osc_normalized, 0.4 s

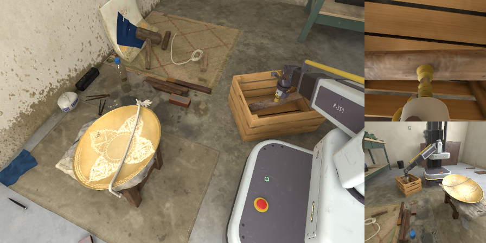R 220 -552 139, 0 0 -100, -61 -79 0, 0. Camera 362 324 1023, 24 -52 -82, -92 -40 -2

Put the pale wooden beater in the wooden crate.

[0.000, 0.000, -0.208, 0.000, 0.000, 0.000, 1.00]
